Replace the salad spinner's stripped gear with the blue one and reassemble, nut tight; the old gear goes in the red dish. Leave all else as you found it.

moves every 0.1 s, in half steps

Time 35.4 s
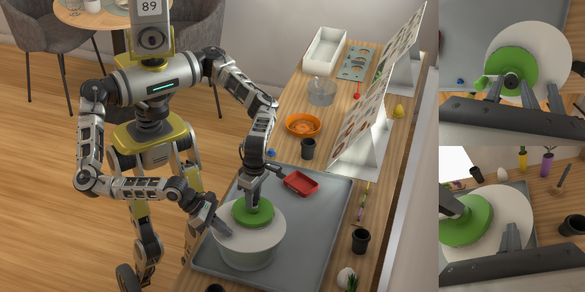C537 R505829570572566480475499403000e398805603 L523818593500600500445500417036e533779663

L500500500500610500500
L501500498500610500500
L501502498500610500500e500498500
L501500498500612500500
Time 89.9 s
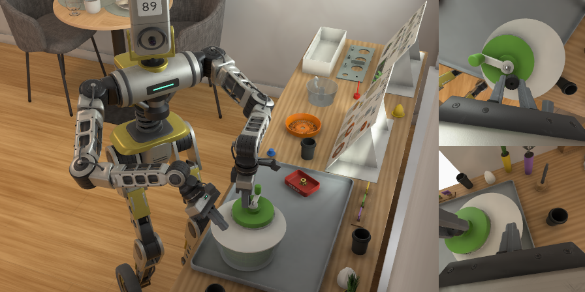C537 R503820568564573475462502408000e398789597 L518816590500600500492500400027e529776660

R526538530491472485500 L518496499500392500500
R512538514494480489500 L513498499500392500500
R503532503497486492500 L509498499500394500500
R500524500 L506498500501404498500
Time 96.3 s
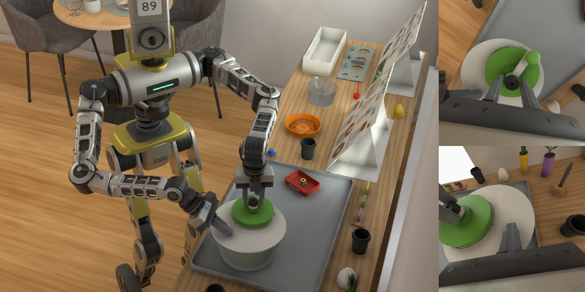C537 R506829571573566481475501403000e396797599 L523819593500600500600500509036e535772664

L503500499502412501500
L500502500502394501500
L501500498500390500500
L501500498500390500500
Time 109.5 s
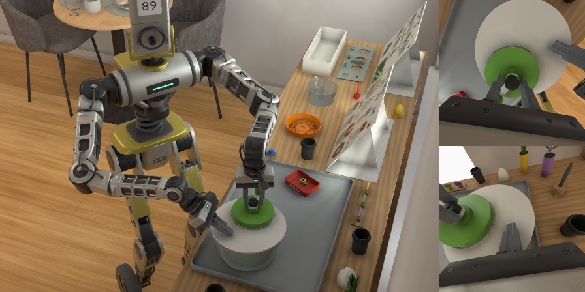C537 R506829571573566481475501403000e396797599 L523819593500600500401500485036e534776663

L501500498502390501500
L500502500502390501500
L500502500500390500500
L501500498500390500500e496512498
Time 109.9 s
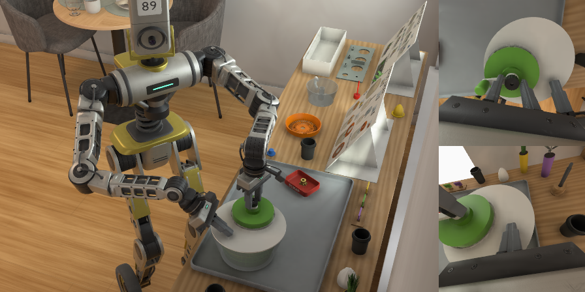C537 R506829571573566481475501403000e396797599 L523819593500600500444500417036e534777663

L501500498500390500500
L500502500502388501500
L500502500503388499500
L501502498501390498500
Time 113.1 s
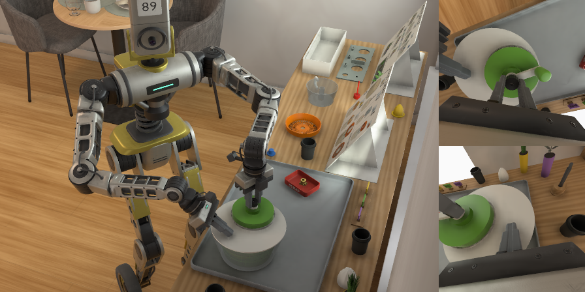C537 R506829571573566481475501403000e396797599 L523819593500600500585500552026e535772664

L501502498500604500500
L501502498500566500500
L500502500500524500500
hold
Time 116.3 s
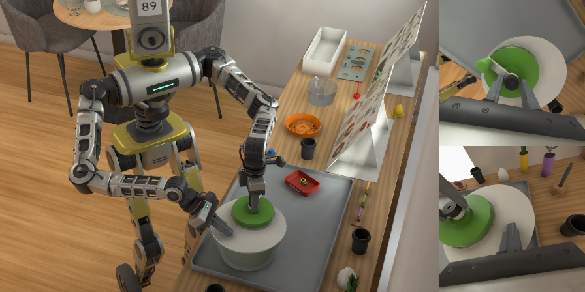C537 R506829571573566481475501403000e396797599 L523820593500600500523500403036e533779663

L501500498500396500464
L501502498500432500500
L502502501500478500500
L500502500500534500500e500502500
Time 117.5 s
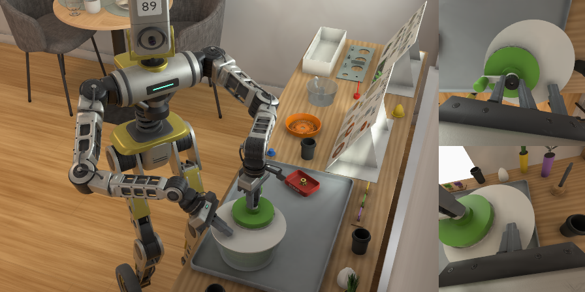C537 R506829571573566481475501403000e396797599 L523820593500600500436500423027e534777663

L501502498499602502500
L501502498500604500500
L501502498499604502500
L501502498499602502500
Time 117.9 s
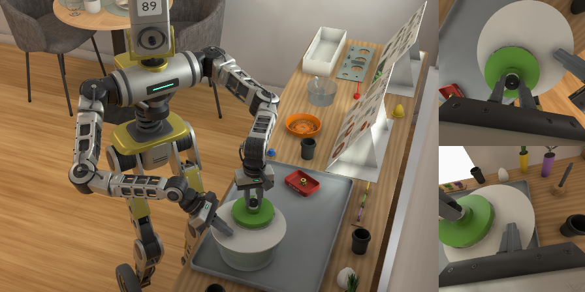C537 R506829571573566481475501403000e396797599 L523820593500600501401500489027e534776663

L501502498499602502500
L501502498499602502500e501504503
L501502498499602502500
L501502498499602502500
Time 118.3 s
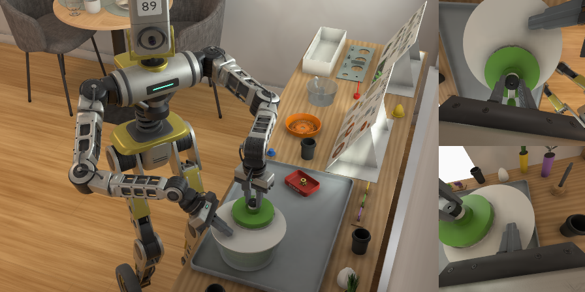C537 R506829571573566481475501403000e396797599 L523820593500600500415500553027e534775663

L501502498499604502500
L501502498499604502500
L501502498499596502500
L500502500502560501500
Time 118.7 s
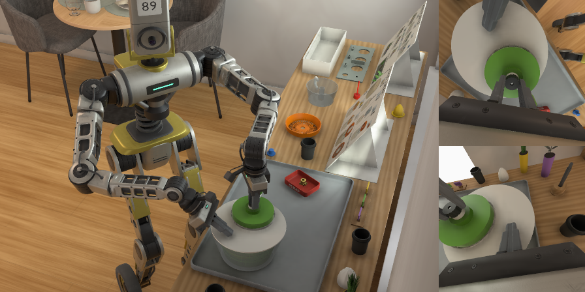C537 R506829571573566481475501403000e396797599 L523820593500600500483500599027e535774664

hold
hold
L500502500500500500500
hold
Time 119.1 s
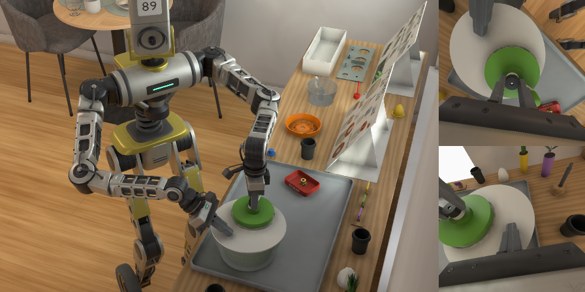C537 R506829571573566481475501403000e396797599 L523820593500600500493500600027e535774664

hold
L500502500502516501500
L500502500502534501500
L500502500500540500500
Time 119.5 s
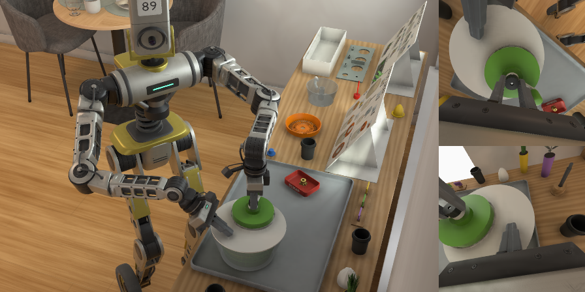C537 R506829571573566481475501403000e396797599 L523820593500600500505500600027e535774663

L500502500500540500500
L500502500502542501500
L500502500502542501500
L500502500500542500500
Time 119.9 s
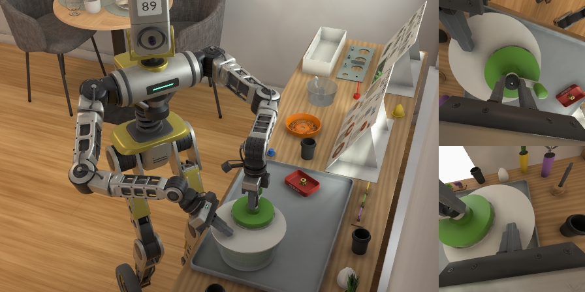C537 R506829571573566481475501403000e396797599 L523820593500600500534500594027e535773663

L500502500500540500500
L501502498500530500500
L501502498500520500500
L501502498500514500500
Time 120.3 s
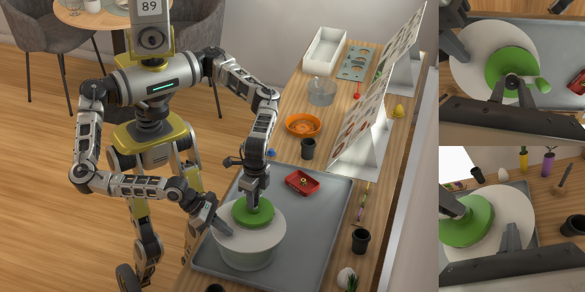C537 R506829571573566481475501403000e396797599 L523820593500600500554500584026e535773663

L501502498500512500500
L501502498500514500500
L501502498500518500500
L501502498500526500500
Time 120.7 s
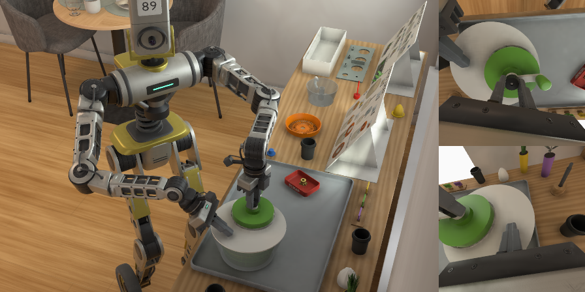C537 R506829571573566481475501403000e396797599 L523820593500600500562500578026e535773663

L500502500500534500500
R501502498500500500500 L500502500500490500500
hold
R500502500
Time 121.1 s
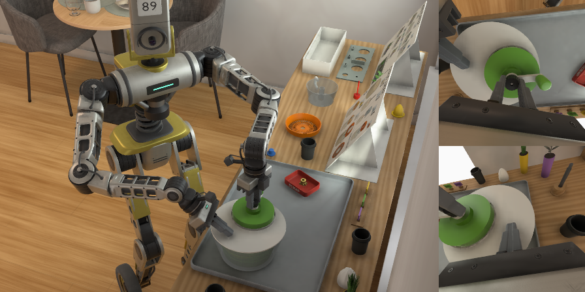C537 R506829570573566481475500403000e396797599 L523820593500600500564500577026e535773663

hold
hold
R500506500
R501510498 L500502500500500500500
R500512500 L500502500500506500500
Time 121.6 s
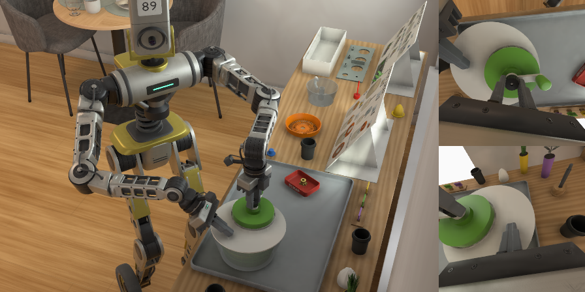C537 R506829570573565481475500403000e396797599 L523820593500600500564500577026e535773663

R498514499 L500502500500510500500
L500502500500514500500
L500502500500516500500
hold
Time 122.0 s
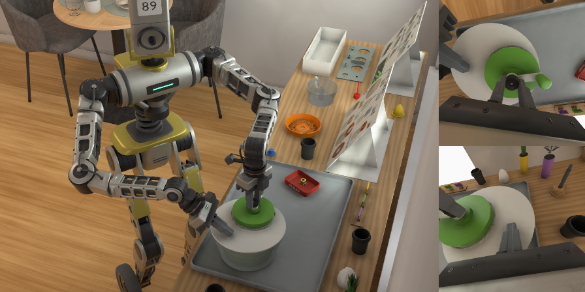C537 R506829570574565481475500403000e396797600 L523820593500600500570500571026e535773664

hold
hold
L501502498500502500518
hold
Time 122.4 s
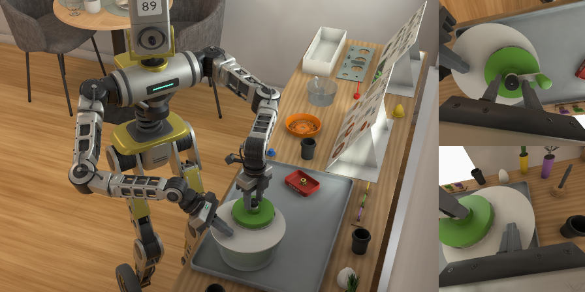C537 R506829570574565481475500403000e396797600 L523820593500600500570500571044e535773664

L501500498
hold
R497508501 L501492498
R497492501 L501478498
R500474500 L501464498498500499500
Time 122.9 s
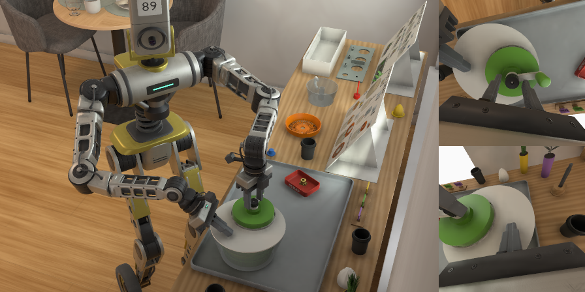C537 R505829571573566481475501403000e396797599 L523818593500600500571500571044e535772663

R503454499 L501456498494500500500
R495452507500500500540 L500452504488500497506
R484454513500500500540 L496456516483500495500
R473460523500500500540 L492460529481500494500
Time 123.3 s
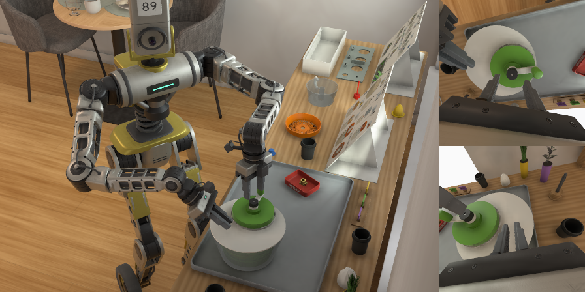C537 R505821571573566481475500403013e394793598 L523809593502600493571503571050e540768667

R462466534500500500532 L488466545480500496500
R461474536 L486474548482500497500
R469482528 L490482539486500496500
R479490519 L494490526491500496500
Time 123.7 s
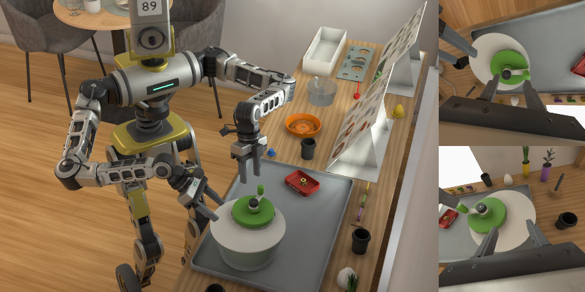C537 R497814578573566481475500403060e386791598 L521802602505598479571511570050e549768677

R486494512 L496494516494500498500
R492496508 L496496509
hold
hold
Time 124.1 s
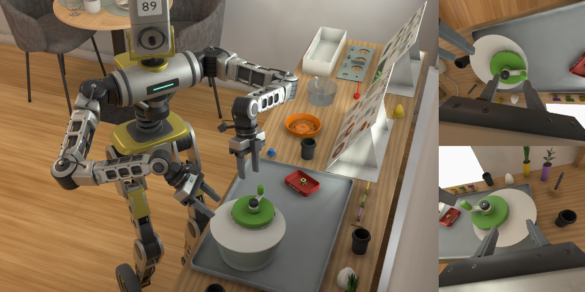C537 R495812581573566481475500403060e384791598 L520801605506597475571513569050e551768679

hold
hold
hold
hold
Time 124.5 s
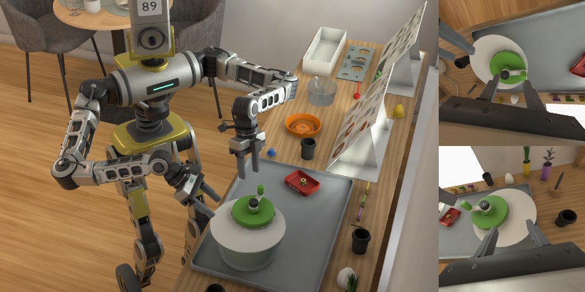C537 R495812581573566481475500403060e384791598 L520801605506597475571513569050e551768679

hold
hold
hold
hold
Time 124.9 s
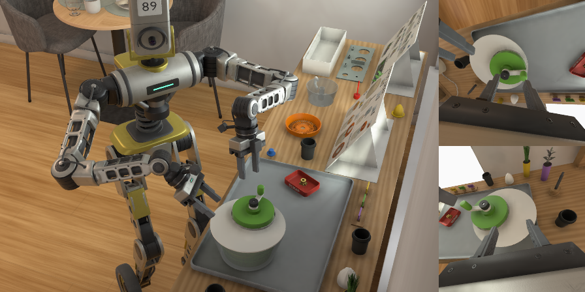C537 R495812581573566481475500403060e384791598 L520801605506597475571513569050e551768679

done
